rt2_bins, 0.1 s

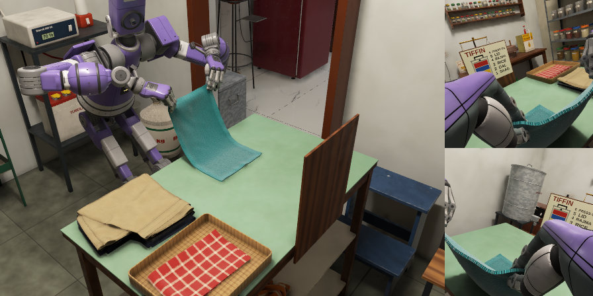R 478 -103 1025, 13 47 -87, 89 33 31, 0, tips 17 36 123, 21 49 125, 4 45 124, -12 47 122. L 476 105 1025, 13 -47 -87, -89 33 -31, 0, tips 15 -34 123, 21 -48 125, 5 -46 124, -13 -47 121. Base. Camera 1595 -1064 1766, -56 62 -54, 75 66 -2

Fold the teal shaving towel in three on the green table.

0 128 128 134 127 129 128 255 128 128 128 128 128 128 128 128 128 128 128 128 128 128 134 128 129 128 255 128 128 128 128 128 128 128 128 128 128 128 128 128 128 128
